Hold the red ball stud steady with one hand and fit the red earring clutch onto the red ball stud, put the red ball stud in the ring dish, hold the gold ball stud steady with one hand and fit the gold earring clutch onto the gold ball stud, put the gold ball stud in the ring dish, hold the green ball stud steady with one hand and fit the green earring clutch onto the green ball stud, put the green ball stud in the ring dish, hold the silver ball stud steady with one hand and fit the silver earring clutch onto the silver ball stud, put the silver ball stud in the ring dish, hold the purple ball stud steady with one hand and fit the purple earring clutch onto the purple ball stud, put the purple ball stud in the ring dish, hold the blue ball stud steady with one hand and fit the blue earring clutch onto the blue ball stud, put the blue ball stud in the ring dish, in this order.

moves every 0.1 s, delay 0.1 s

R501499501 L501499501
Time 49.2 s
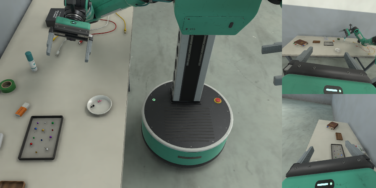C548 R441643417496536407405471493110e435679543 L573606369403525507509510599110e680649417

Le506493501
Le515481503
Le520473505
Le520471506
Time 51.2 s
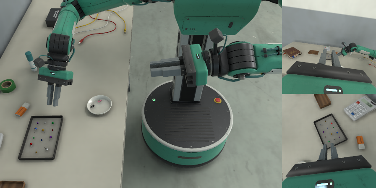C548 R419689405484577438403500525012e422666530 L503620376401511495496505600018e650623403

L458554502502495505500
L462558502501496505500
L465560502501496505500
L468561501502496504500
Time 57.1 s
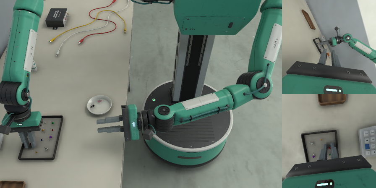C548 R406704371502597476401500490012e418601464 L464683378401500485491419558018e604681425

R501501501
R501498501
hold
hold
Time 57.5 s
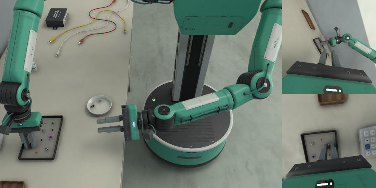C548 R406704371502597476401500490012e418602463 L464683378401500485491419558018e604681425

hold
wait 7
R501498501500500500488
R501498501498501500500
R501496501489503500500
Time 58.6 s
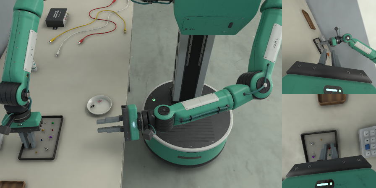C548 R406704371502597476401500490007e418602463 L464683378401500485491419558018e604681425

R501494501478505500500
R501495502473506499500
R502496502473506499500
R503498501476505500500
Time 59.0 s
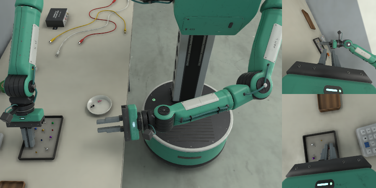C548 R406703371500588452400499497006e413604476 L464683379401500485491419558018e604681425

R506498500479504499500
R505498501482503499500
R502497502489502500500
R500497502496501501514
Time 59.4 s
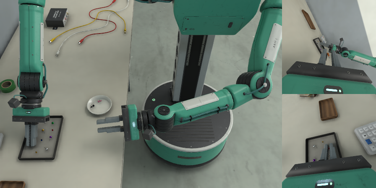C548 R406703371498568427400501503006e416596473 L464683378401500485491419558018e604681425

R499498502499500500507
hold
hold
R503498500501500500500
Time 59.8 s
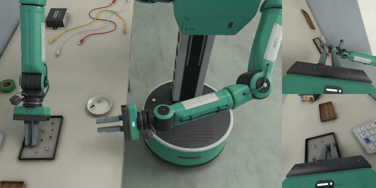C548 R405703371497566425400501504013e417594471 L464683379401500485491419558018e604681425

R504499498508498500500e489523521
R503499497514497501500e478546540
R497497500518497502500
R498497501522495500500
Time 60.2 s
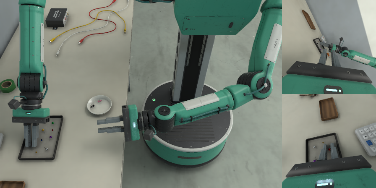C548 R406702370498573432400499502013e413602479 L464683378401500485491419558018e604681425

R501497498526494500500
R503501497528494500500
R503502497526494501500
R502501499516496500500
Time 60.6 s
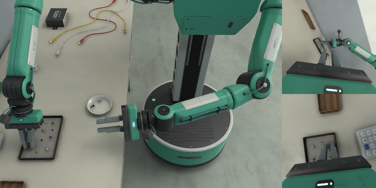C548 R406703368502594467400500493013e417603465 L464683378401500485491419558018e604681425

R501499501506499500500
hold
hold
hold
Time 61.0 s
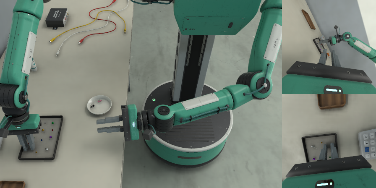C548 R406704368503597476400501491013e419602462 L464683379401500485491419558018e604681425

hold
hold
hold
R501494501
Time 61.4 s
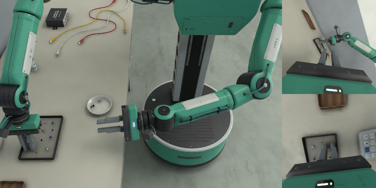C548 R406704368503597476400500491013e419602461 L464683378401500485491419558018e604681425

R501491501
R499489503
R497489506
R495492508
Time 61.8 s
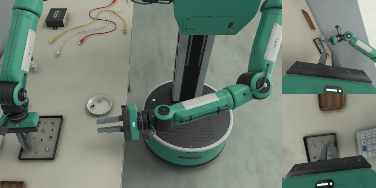C548 R406701369502597476400500491013e419601463 L464683378401500485491419558018e604681425

R494495508
R496498505
R499498502
hold
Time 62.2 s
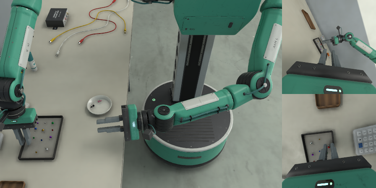C548 R403699371503597476400500491013e417601466 L464683378401500485491419558018e604681425

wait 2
R502499502
R504500502
R505501502
R505501502499501500500
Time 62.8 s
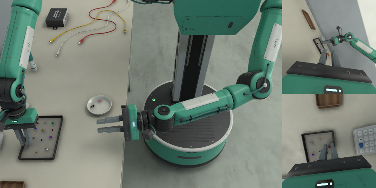C548 R404700371502597476400500491013e417601466 L464683378401500485491419558018e604681425

R503503502
R502503502
R501504501
R501503501
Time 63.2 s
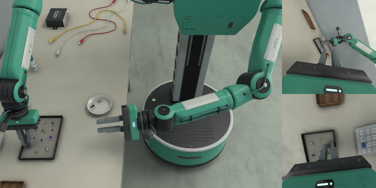C548 R405702371502597475400500492013e417601466 L464683378401500485491419558018e604681425

R501504501
R501503501
R501502501
R501501502
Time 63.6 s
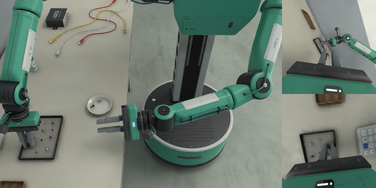C548 R405704371502597475400500491013e417602465 L464683378401500485491419558018e604681425

R501501502
R501502502
R501498502
hold
